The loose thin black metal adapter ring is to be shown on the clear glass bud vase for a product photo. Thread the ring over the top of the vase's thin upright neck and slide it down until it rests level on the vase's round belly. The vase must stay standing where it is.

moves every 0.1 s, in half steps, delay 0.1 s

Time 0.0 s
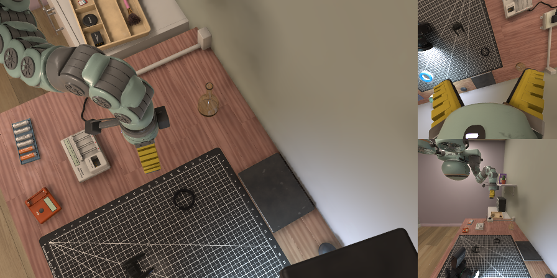C567 R471708339500600501468499595087e433662353

hold
R500502500
R501506497497494499500
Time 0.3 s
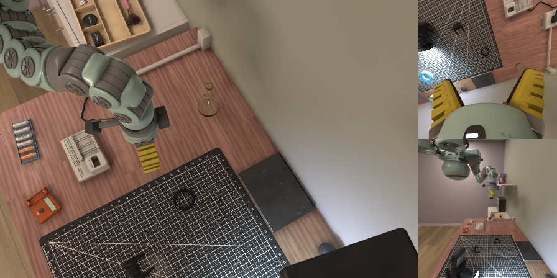C567 R471708339500600501468499595087e433662353

R504512494496486500500
R506520490491478500500
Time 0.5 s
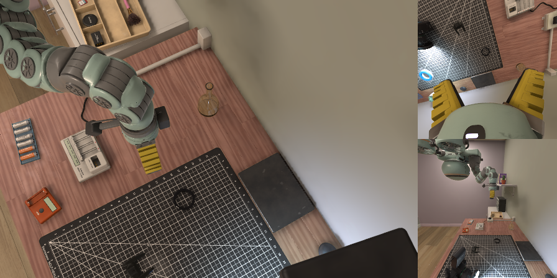C567 R471709338500600499465501594087e433662353

R509526487487468500500
R510534484484458499500
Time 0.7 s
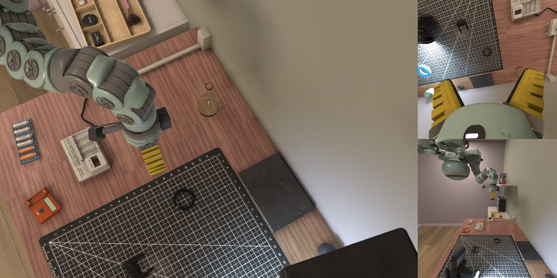C567 R472712337500600496456504590087e434664354

R514538484481450498500
R514542484478444500500
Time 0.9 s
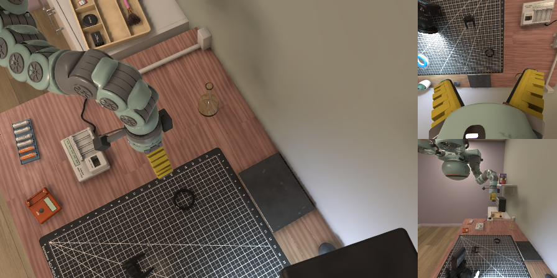C567 R473716336502599490441509580087e434666354

R518544487474438502500e495548512
R520542490472432503500
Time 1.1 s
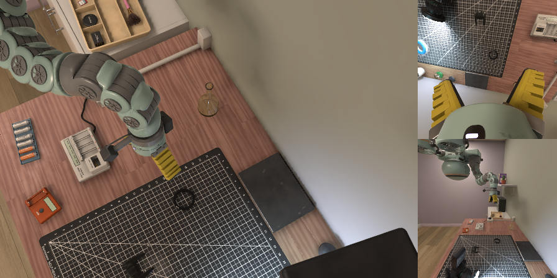C567 R475721334505598482425515565087e433670356

R524538495471428501500
R523536497470426504500
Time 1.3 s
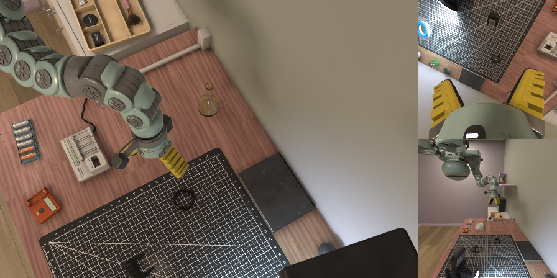C567 R477725333510596474411520541087e433675357

R523532502469426505500
R526524507468428503500
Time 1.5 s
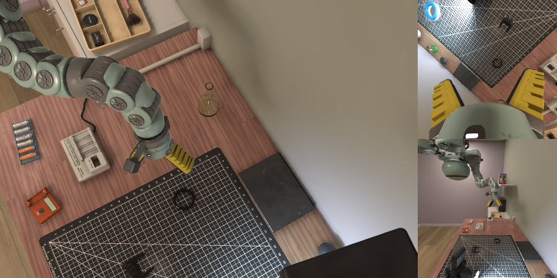C567 R479729333517593467403522513087e431679359

R523518511468432503500e481568534
R522512513468438503500e482568540
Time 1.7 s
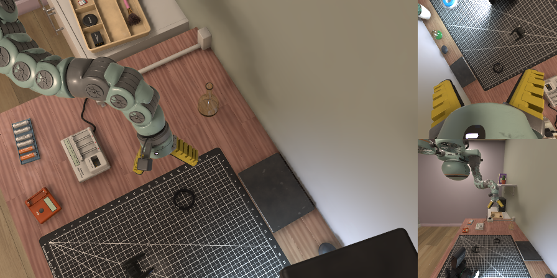C567 R482732334524589462403520485087e429682361

R529496512464436500500e481558543
R523494511463442503500e480540537
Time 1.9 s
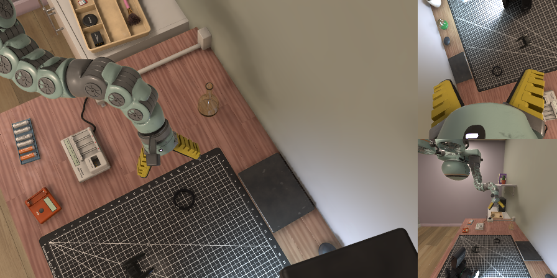C567 R484733336532586459408517464087e427689364

R512498510469456505500e481526525
R506498508475466504500e483518520
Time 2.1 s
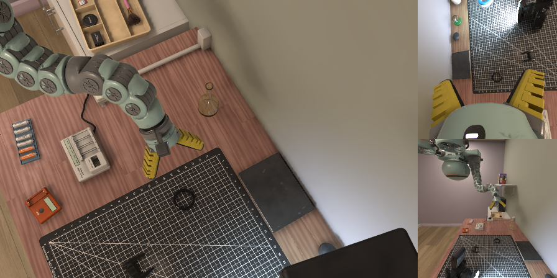C567 R486732337540580456418510444087e426693368

R508496507480474501500e488514517
R507494505487482500500e493510513
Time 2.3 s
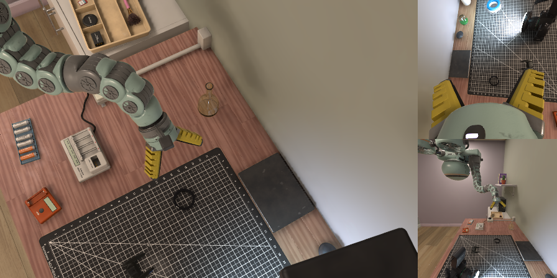C567 R487732338545576453426503433087e423696371

R503498505491490500500
R501498502496496500500
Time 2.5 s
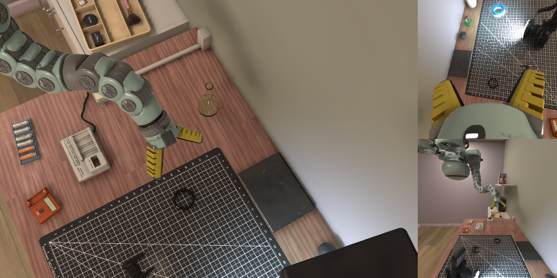C567 R487731338547574453429500430087e423697372

R500500500
hold
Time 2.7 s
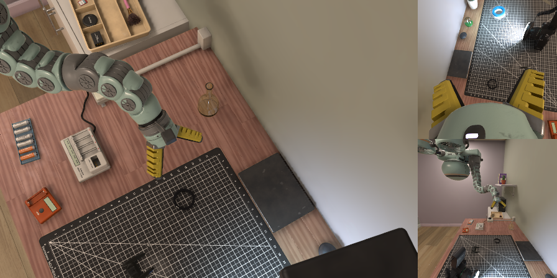C567 R487731338547574453429500429087e423697372

hold
R500502500
R500506500e501506502
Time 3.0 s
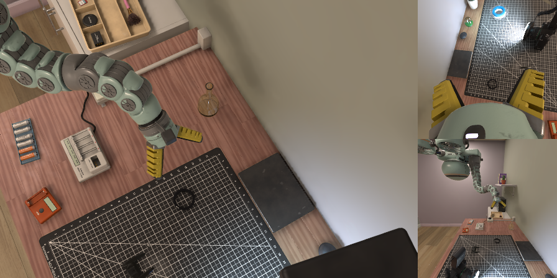C567 R487731338547574453429500429087e423697372

R500516500e501516502
R500526500e500526500
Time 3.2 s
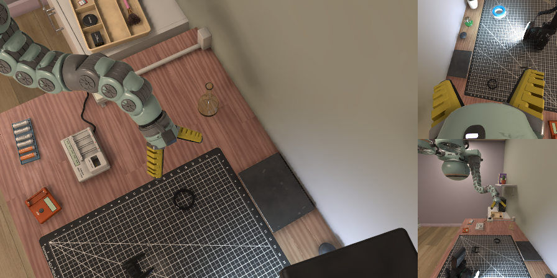C567 R487732338547574453429500429087e423697372

R500534500e499534498
R501540502e500540500
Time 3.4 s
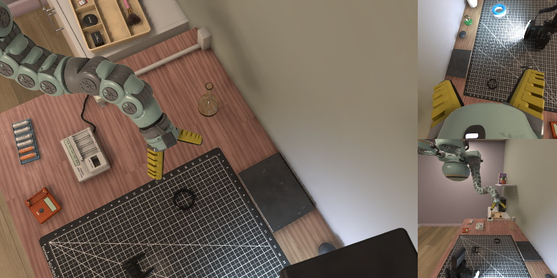C567 R487736338547574453429500429087e423700372

R500548500e500544500
R500552500e500546500
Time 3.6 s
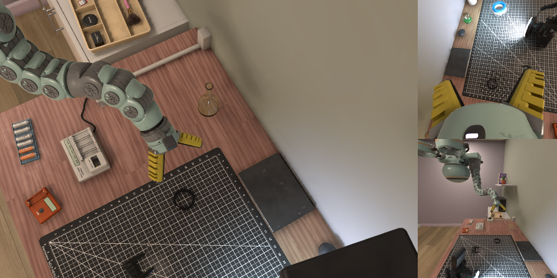C567 R488741338547574453429500429087e423704372

R500548500e500544500
R500542500e500542500
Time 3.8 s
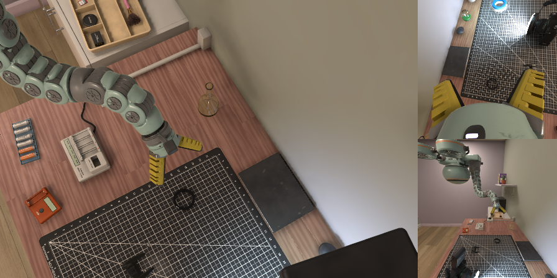C567 R488748338547574453429500429087e423712372

R500540500e500542500
R498542501e500542500
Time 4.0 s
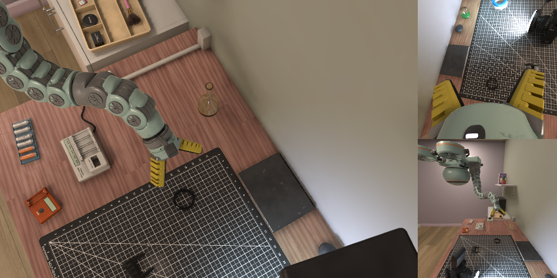C567 R488751338547574453429500429087e423714372

R500540500e500540500
R500540500e500540500
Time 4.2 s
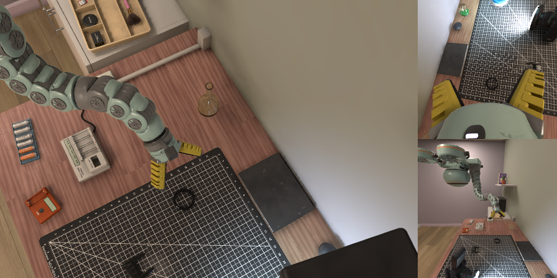C567 R487756338547574453429500429087e423719372

R500540500e500540500
R500540500e500540500
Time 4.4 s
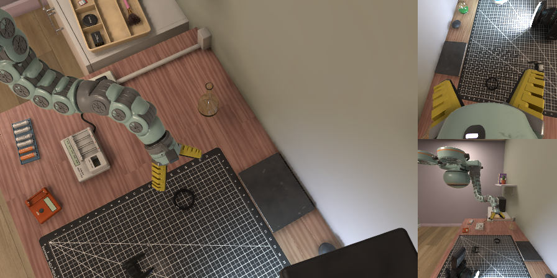C567 R488760338547574453429500429087e423723372

R500540500e500540500
R500540500e500540500
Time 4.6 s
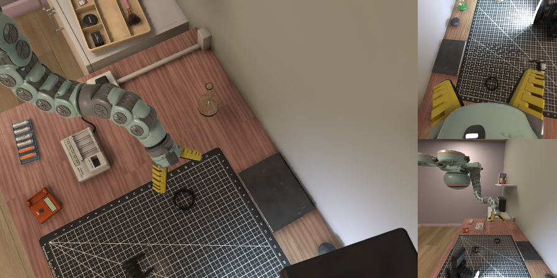C567 R488765338547574453429500429087e423728372

R500538500e500540500
R500538500e500542500
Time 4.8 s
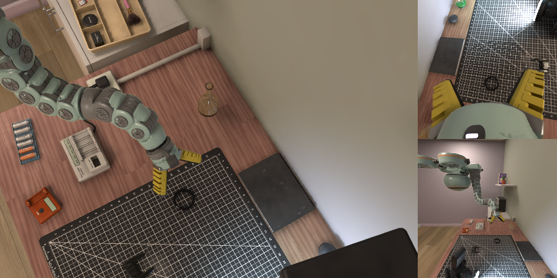C567 R488769338547574453429500429087e423732372

R500542500e500542500
R500542500e500542500
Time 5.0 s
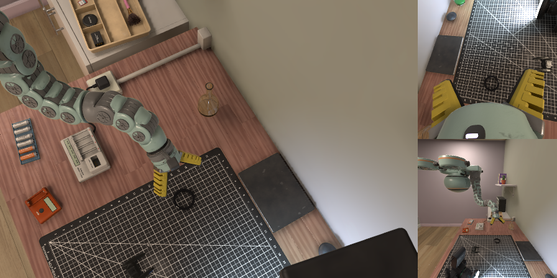C567 R487775338547574453429500429087e423739372

R500542500e500542500
R500542500e500542500
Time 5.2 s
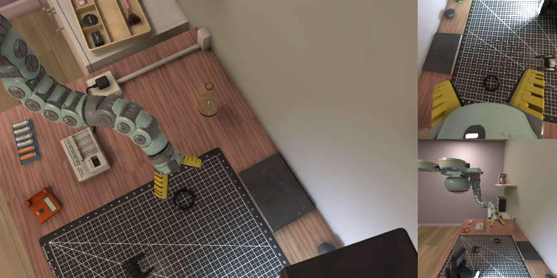C567 R488778338547574453429500429087e423741372

R500542500e500542500
R500542500e500542500
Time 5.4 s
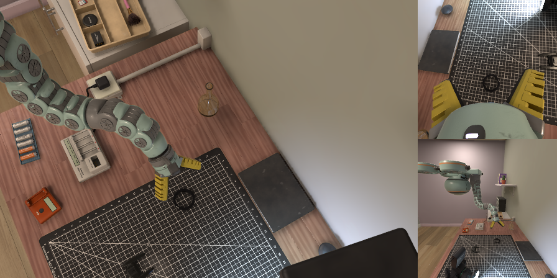C567 R488783338547574453429500429087e423746372

R500542500e500542500
R500542500e500542500
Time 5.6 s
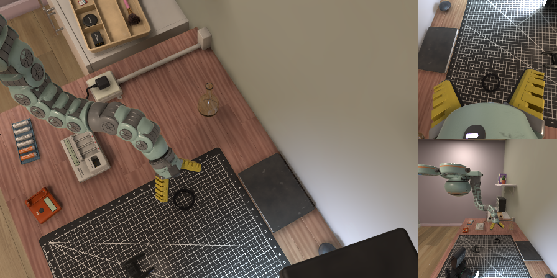C567 R488788338547574453429500429087e423750372

R500538500e500540500
R500530500e500538500
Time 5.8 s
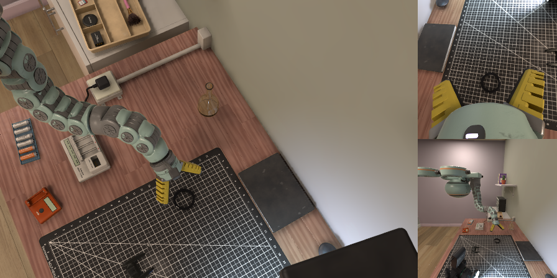C567 R488792338547574453429500429087e423755372

R500522500e500530500
R500512500e499516498
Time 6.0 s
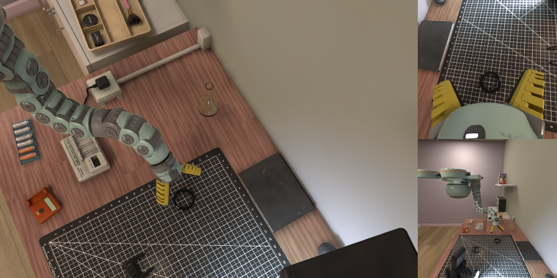C567 R487795338547574453429500429087e423759372

hold
hold
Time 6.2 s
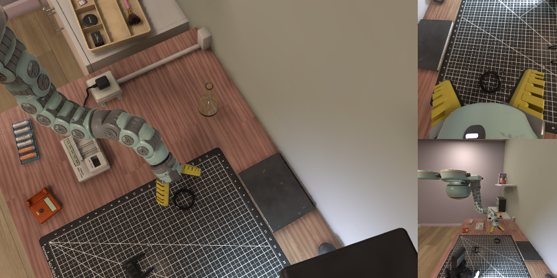C567 R487796338547574453429500429087e423761372

R500510500500500500485
R502522499
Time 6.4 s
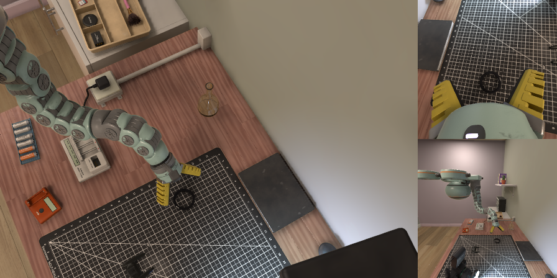C567 R488796338547574453429500429087e423761372

R503538501
R504554500
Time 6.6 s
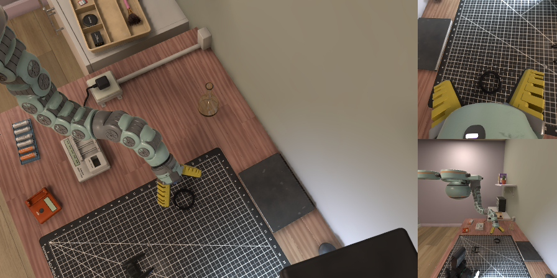C567 R488799338548574453429500429084e423762372

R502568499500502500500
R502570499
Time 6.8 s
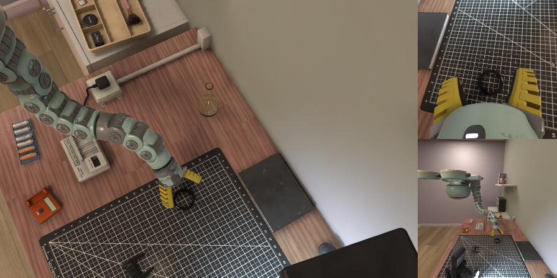C567 R488806338547574452429500429073e424763373

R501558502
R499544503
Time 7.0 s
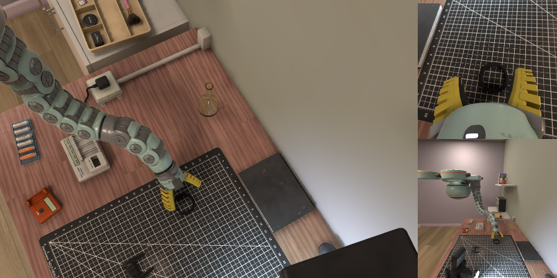C567 R489813338547574452429500430073e425765374

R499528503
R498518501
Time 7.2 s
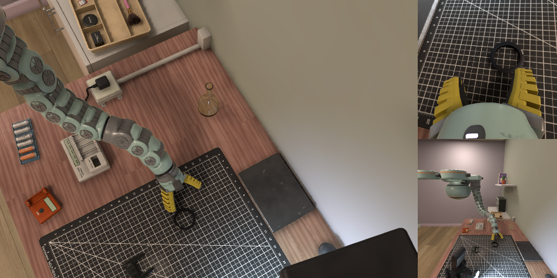C567 R488818338547574452429500430073e426766375

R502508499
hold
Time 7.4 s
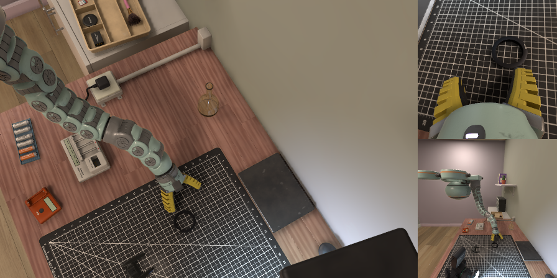C567 R488818338547574452429500430073e426766375

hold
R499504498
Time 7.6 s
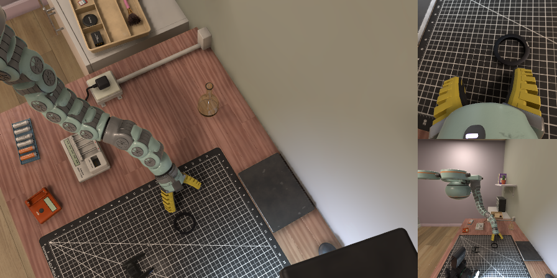C567 R489818338548574453429501429072e426766375

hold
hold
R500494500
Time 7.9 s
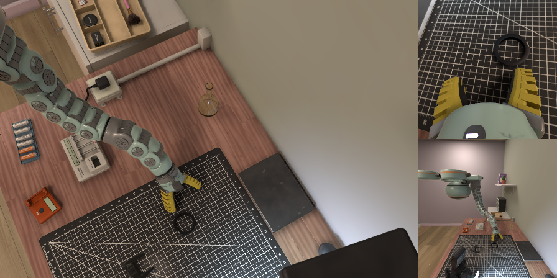C567 R489818338548574453429501429072e426766375

R500482500
R503466501500500500500
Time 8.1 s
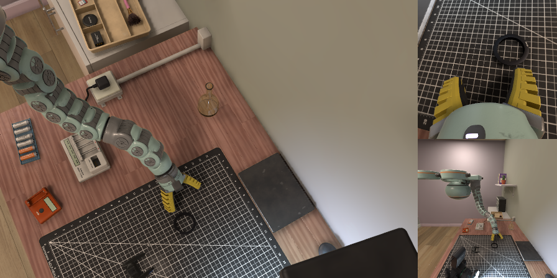C567 R488817338547574453429500430073e426766375

R501460497
R499464480
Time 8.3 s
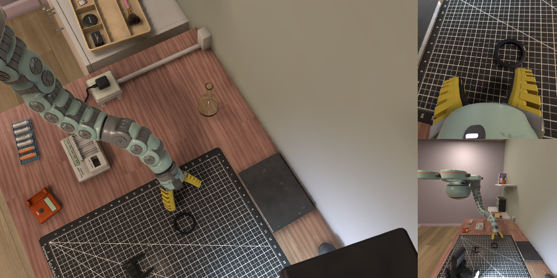C567 R489812338547574453429501430073e425765374

R501472462
R504482445
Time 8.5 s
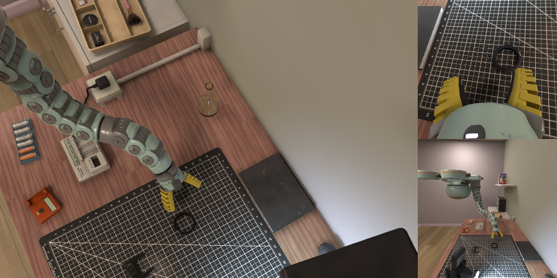C567 R489810336547574453429500430073e425764373

R504496436
R501518444
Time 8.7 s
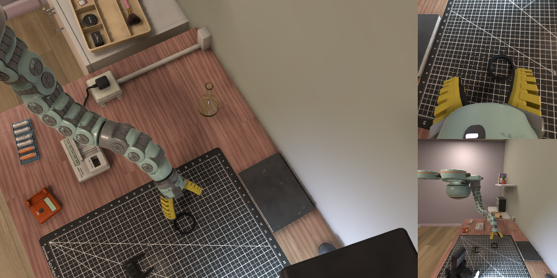C567 R489808329547574453429500430073e426762369

R502534454
R499544476
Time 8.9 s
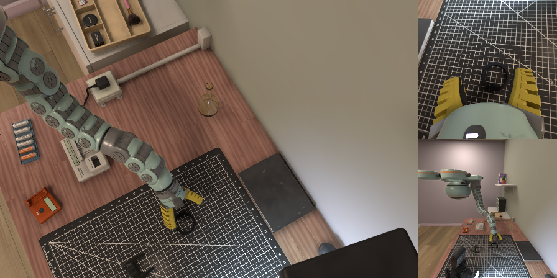C567 R490811323547575453429500430073e428761366

R499538494e520500499
R500530504e513502503
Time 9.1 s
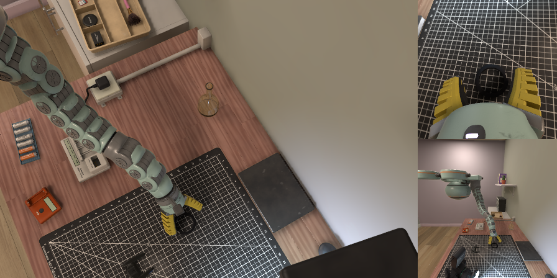C567 R490816321547574453429500430073e433760364

R499520503
hold
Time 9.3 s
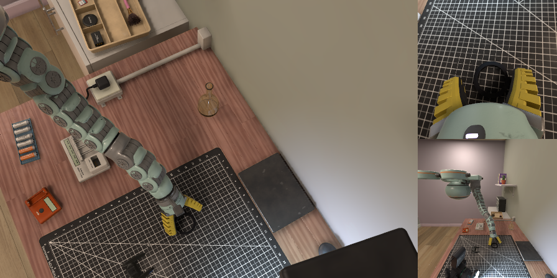C567 R490818321547574453429500430073e433760365

R499504503
hold
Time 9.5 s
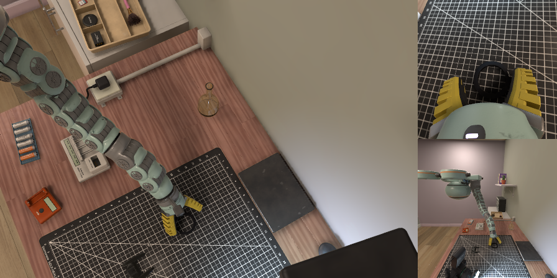C567 R490818321548574453429501429073e434760365

hold
R498504501501500502497
R498504501501500502508
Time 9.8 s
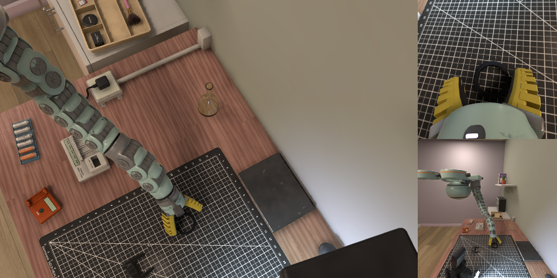C567 R490818321548574453429501429073e434760365

hold
hold
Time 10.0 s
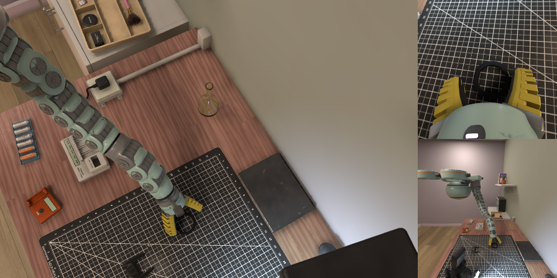C567 R490818321547574453429501429073e434760364

hold
hold
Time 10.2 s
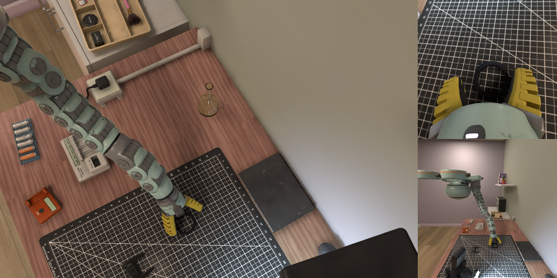C567 R490818321547574453429501429072e434760364

hold
R499500498
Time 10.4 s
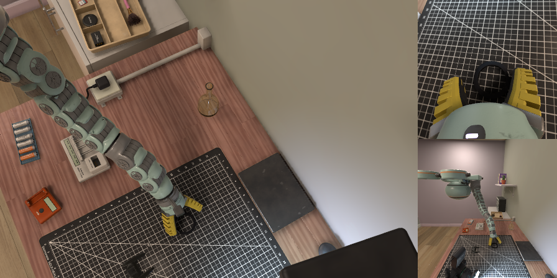C567 R490818321547574453429501429072e434760364

R500498496
R499498494
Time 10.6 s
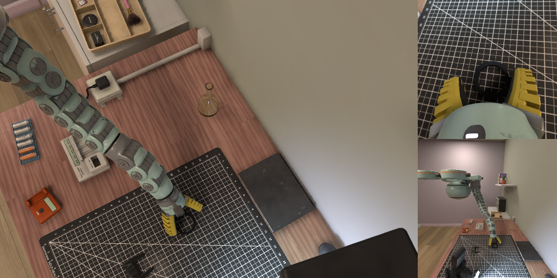C567 R490818321547575453429500429072e434760364

R498500492500502500500
R499502494
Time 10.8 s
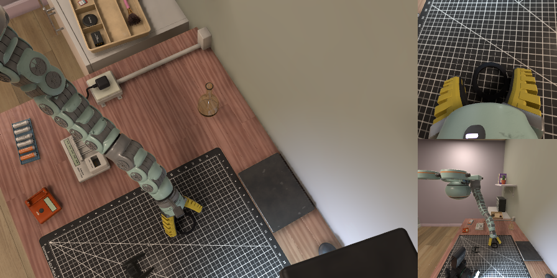C567 R490818320547575453429500430072e434759364

R500504496
hold
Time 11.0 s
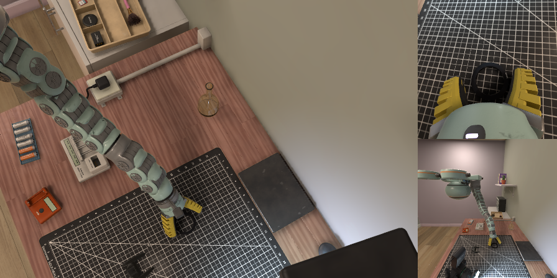C567 R490818320547575453429501430072e434759363

hold
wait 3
R500504496497500499490
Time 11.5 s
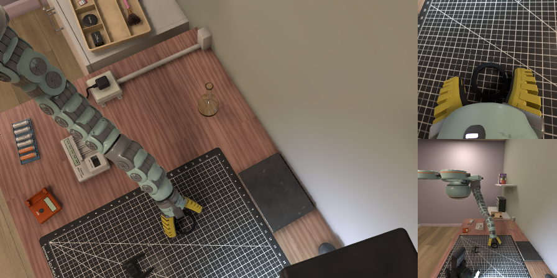C567 R490818320547575453429501430072e434759363

hold
hold
